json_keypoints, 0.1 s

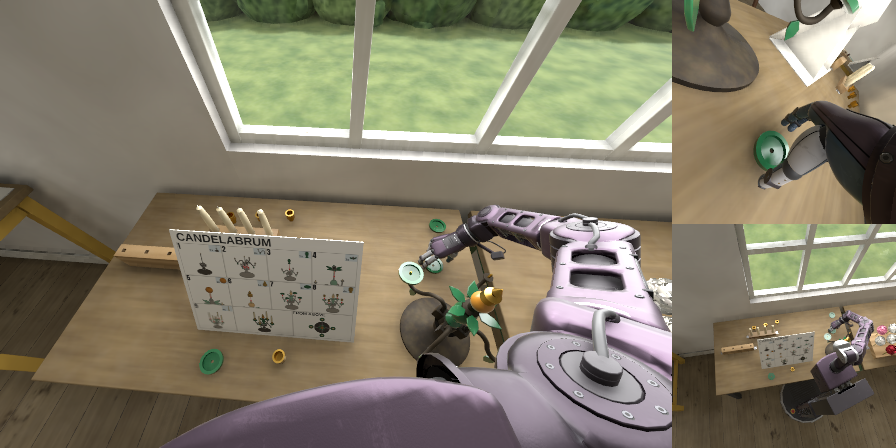R 382 -377 27, 0 1 -100, 0 100 1, 72, tips 12 -3 105, 20 82 105, 6 82 105, -8 34 55, -18 33 50. Base. Camera 122 -17 698, 56 -11 -82, -19 -98 0
{"arm": {"points": [382.4, -378.1, 147.3, 381.9, -423.5, 27.0, 382.1, -331.0, 27.6], "thumb": [12.4, -3.3, 104.7], "index": [20.2, 82.0, 105.4], "middle": [5.5, 81.5, 105.1], "ring": [-8.2, 33.8, 55.3], "little": [-17.6, 32.8, 50.2]}, "base": [0.0, 0.0, 0.000]}

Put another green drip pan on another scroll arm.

{"arm": {"points": [381.9, -377.8, 133.7, 381.7, -423.5, 13.5, 381.9, -331.2, 13.8], "thumb": [12.5, -2.8, 104.7], "index": [20.2, 81.5, 105.4], "middle": [5.5, 81.2, 105.1], "ring": [-8.2, 34.0, 55.4], "little": [-17.3, 32.9, 50.3]}, "base": [0.1, 0.1, 0.000]}
